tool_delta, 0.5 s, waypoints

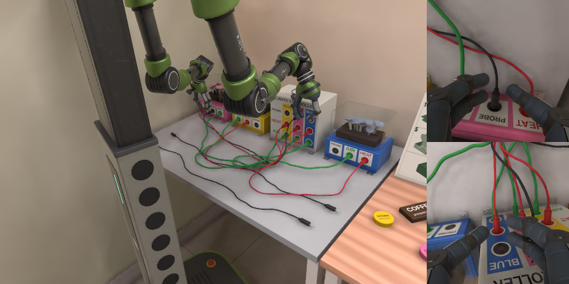R 299 525 1069, -3 99 12, -67 -11 73, 21, tips 0 -19 145, 12 18 147, -12 19 147. L -111 619 1474, 11 99 -3, -71 10 70, 21, tips 0 19 145, 12 -19 147, -12 -19 146. Base. Camera 701, -5 49 87, 100 10 0

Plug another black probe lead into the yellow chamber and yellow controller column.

R602370511505488574501t500500500i500500500m500500500 L599504487494496433501t500500500i500500500m500500500 B500500500
